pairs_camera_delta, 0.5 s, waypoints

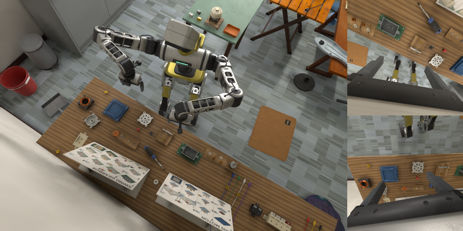R -239 -171 1232, -3 37 93, 94 33 -11, 110. L 33 49 1182, -3 37 93, -96 -28 8, 110. Base. Camera 1394, 3 -37 -93

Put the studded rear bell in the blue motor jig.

R: position x=-91 y=+50 z=+41 rotation rx=-0.8 ry=+12.3 rz=+30.4
